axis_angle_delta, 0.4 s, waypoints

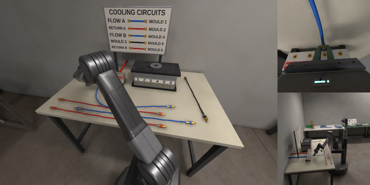R 516 571 59, 50 7 -86, -14 99 0, 17. Base. Camera -89 30 571, 73 24 -64, 32 -95 0

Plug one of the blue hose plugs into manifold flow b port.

position: 1.6 0.3 0.0; rotation: -0.44 0.88 0.18 0.1; gripper: 0.0
base: 0.0 0.0 0.0
